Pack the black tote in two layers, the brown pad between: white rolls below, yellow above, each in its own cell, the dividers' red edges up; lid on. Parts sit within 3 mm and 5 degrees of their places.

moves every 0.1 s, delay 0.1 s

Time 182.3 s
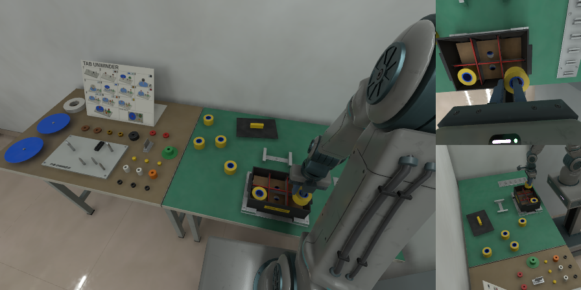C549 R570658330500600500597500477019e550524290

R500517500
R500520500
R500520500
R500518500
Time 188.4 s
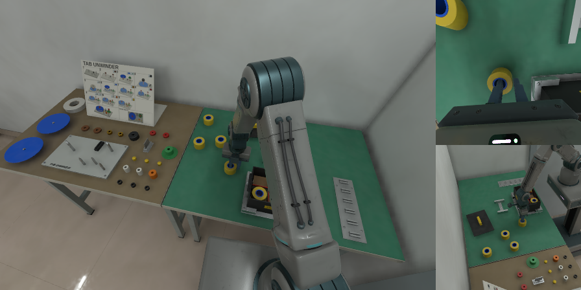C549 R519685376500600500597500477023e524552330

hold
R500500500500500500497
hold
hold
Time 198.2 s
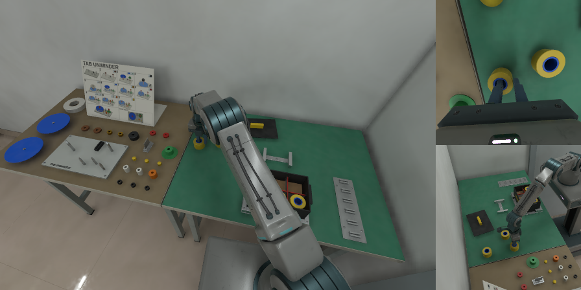C549 R482685413500600500597500477023e503582341

hold
R500500500500500500497
hold
hold
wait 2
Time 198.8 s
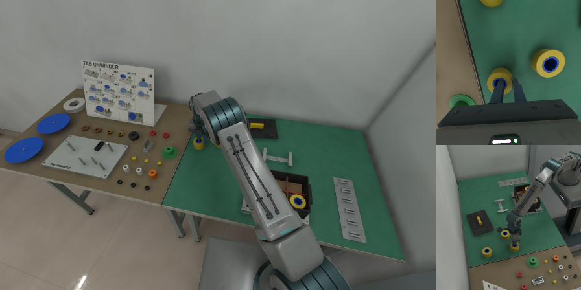C549 R481685413500600500597500477019e503582341

R501500500500500501496
hold
R500500500500500500500
R500500499500500500509
hold
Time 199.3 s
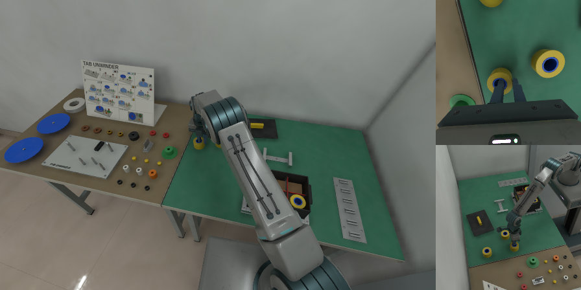C549 R482685413500600500597500477019e503582341

R500500500
hold
hold
hold
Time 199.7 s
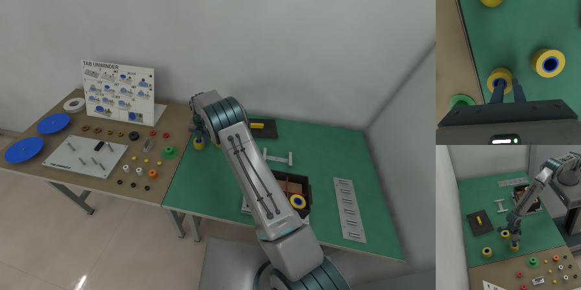C549 R482685413500600500597500477019e504582341

hold
R500490500
R501480500
R503468497
R508463492
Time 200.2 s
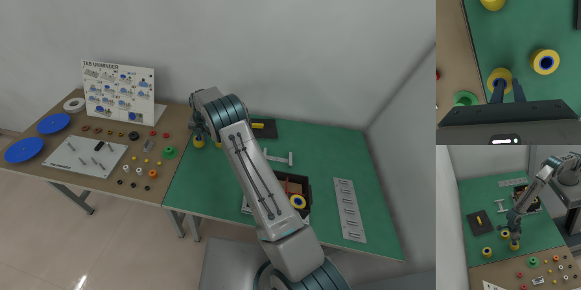C549 R482679413499600500597500477019e504579340

R521465481
R535471470
R543478463
R544484460
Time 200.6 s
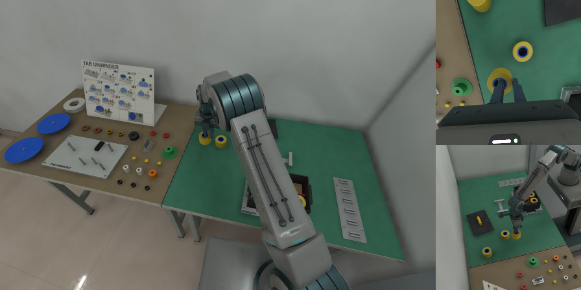C549 R493665404499600501597501477019e509562332

R545487460499500499500
R546488460
R546489459
R546490459
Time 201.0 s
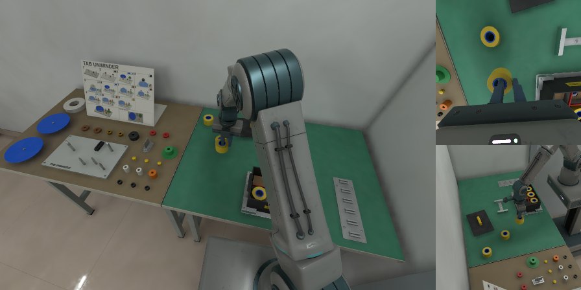C549 R512660386500600500597500477019e519545321

R546489460500500499500
R544490462
R541492464
R537494467
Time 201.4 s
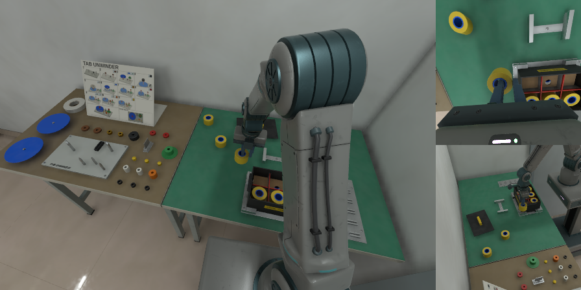C549 R531655369500600500597500478019e529534310

R532497472
R527500476
R522504481
R517507486
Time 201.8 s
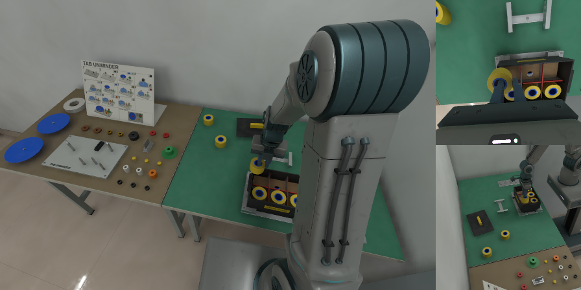C549 R544655357500600500597500478019e536529302

R510508492
R504508496
R501505499
hold
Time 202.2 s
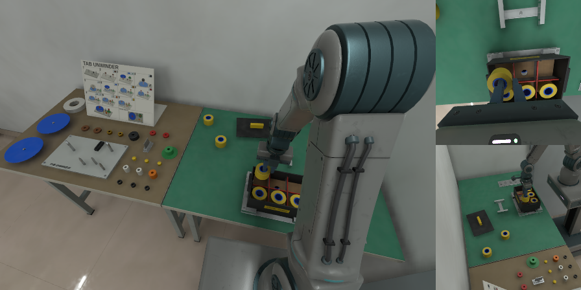C549 R548658354500600500597500477019e539529302

hold
R500499500
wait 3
R501508500e496503507
R501516500
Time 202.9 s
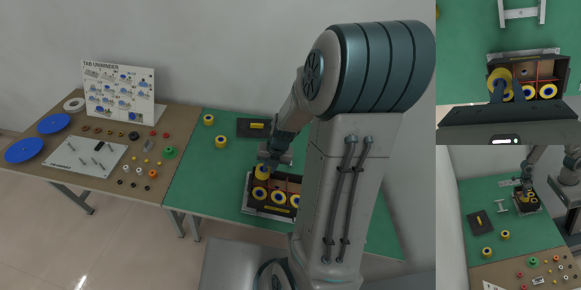C549 R548658354500600500597500477019e539529302

R501522500
R501524499
R500522499
R500517500
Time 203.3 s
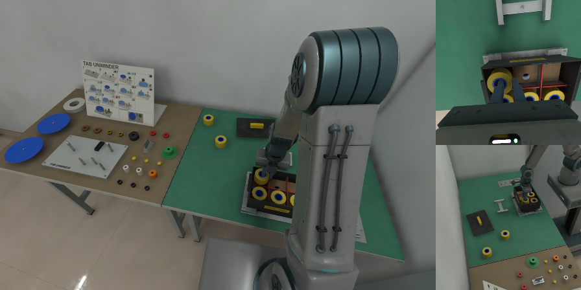C549 R548668354500600500597500477019e538533310

R500512500
R500508500
R500504500
hold
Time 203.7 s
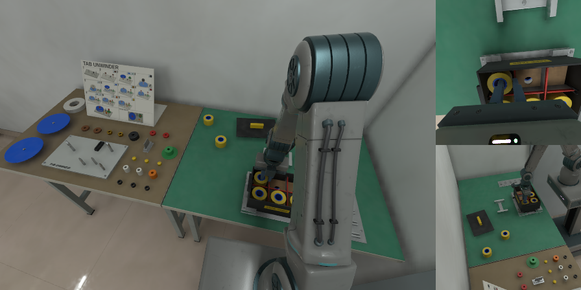C549 R548673354500600500597500477019e538536315

hold
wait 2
R500501500500500500510
R500501500500500500503
R500501500
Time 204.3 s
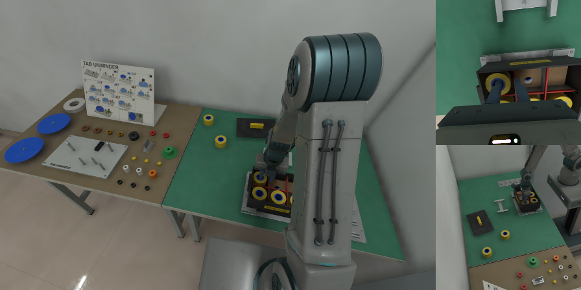C549 R548673354500600500597500478028e538536315

R500501500
R500501500
R500501500
R500498500
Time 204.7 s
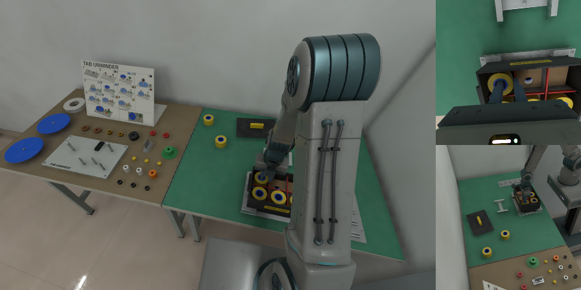C549 R548674354500600500597500477022e539537315

R500494500
R499488501500500500505
R498482503
R493479510
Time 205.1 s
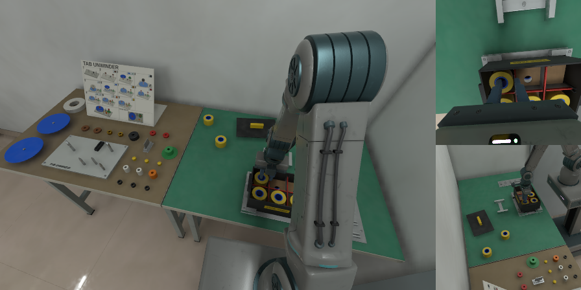C549 R548670354500600500597500477027e538535313

R485480519
R476486531
R470494541
R466501546500500501500
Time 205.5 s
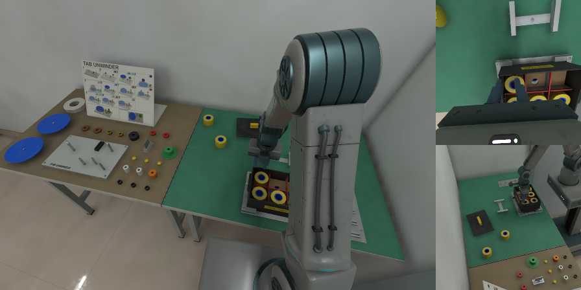C549 R540663364500600500597500477027e534534311

R464505547
R464508547
R464509547
R464509547
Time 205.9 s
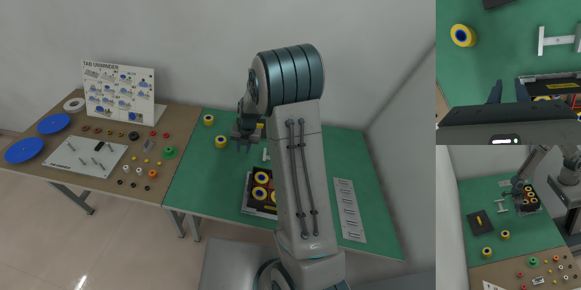C549 R525665385500600500597500477027e526543321

R465509546
R467510543
R470511538
R475511533
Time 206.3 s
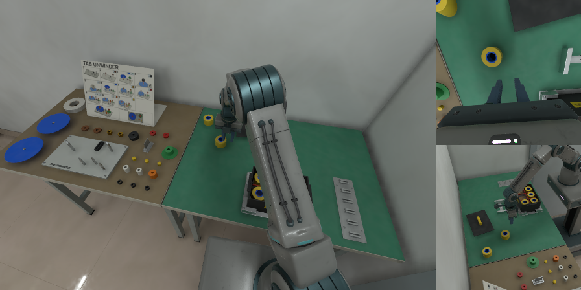C549 R510669404500600500597500477027e518557332

R479511528
R483512523
R487513517
R492513511
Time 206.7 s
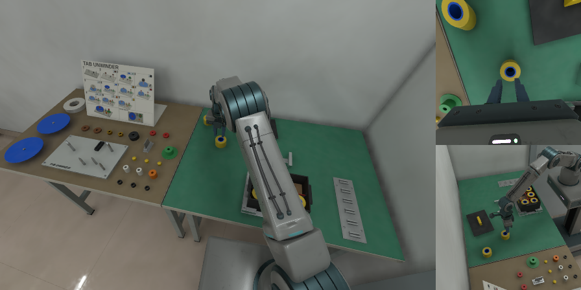C549 R502674416500600500597500477027e514571340

R496510505
R499506502
hold
hold
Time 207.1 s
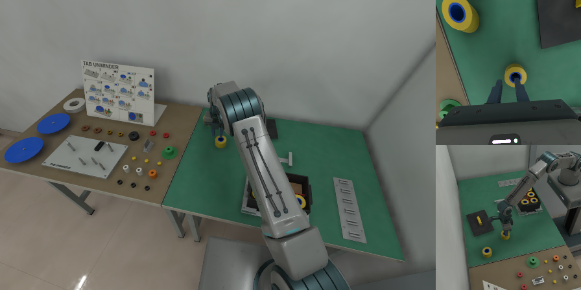C549 R500678418500600500597500477027e513576342

hold
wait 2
R501505500
R501509500
R500511500
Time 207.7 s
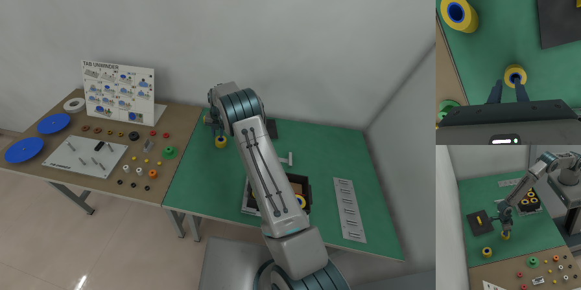C549 R500680418500600500597500477027e513577343

R500510500
R500510500
R500508500
R500504500
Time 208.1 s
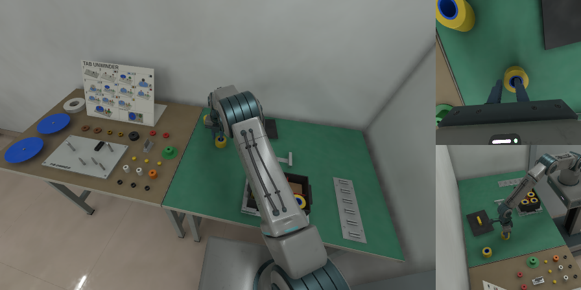C549 R500684418500600500597500477027e513579344

hold
R500500500500500500497
hold
R500500500500500500497
